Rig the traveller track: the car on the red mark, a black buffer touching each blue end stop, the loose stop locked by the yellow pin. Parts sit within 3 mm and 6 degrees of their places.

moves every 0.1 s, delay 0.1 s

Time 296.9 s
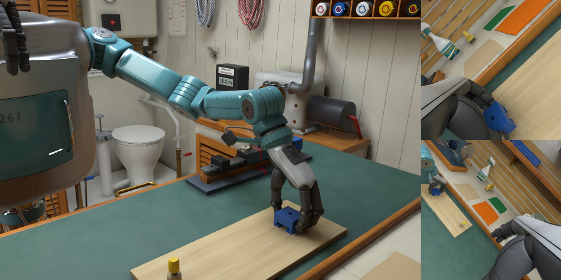C519 R422518386500600500575500434096t515488623i521606624m504606625e352488353 L538592401500600500437500578041t515484625i524427626m506428626e486552482

L495489504t501486497i499507498m500508497
L488481509t502477495i499508498m500510497e507499517
L475484519
L462493529500501501500t502478496i499511498m499511497
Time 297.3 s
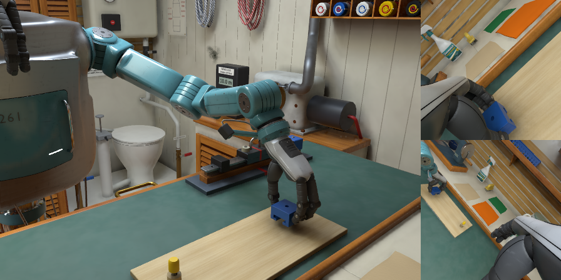C519 R422518386500600500575500434096t515488623i521606624m504606625e352488353 L535588403500600500437500578039t515483624i524429625m507429625e488552485

L455498534500501501500m499512497
L454498535500501501500t501479496
L454498535
L454499535501501501500
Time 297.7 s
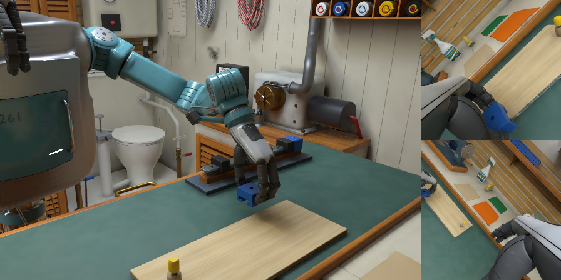C519 R422518387500600500575500434096t515488623i521606624m504606625e352488353 L521585414501600500438501578039t515483624i524429626m506429625e488559503

L454498535
L455498534500501501500
L459499534500501501500e495498534
L465501532
